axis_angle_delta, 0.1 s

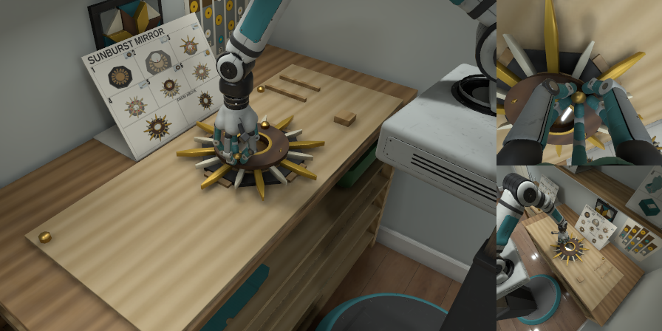R 538 184 66, 0 0 -100, 100 3 0, 25, tips 0 -21 147, 20 -7 146, 12 17 147, -12 17 147, -20 -7 147. Base. Camera -102 817 743, 54 -57 -62, -72 -69 1

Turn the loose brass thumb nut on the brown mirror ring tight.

position: 0.0 0.0 0.0; rotation: 0.06 -0.07 -1.00 4.5; gripper: 2.0; thumb: 0.0 -0.2 0.0; index: -0.4 0.1 0.0; middle: -0.3 -0.5 0.0; ring: 0.3 -0.4 0.0; little: 0.5 0.2 0.0
base: 0.0 0.0 0.0
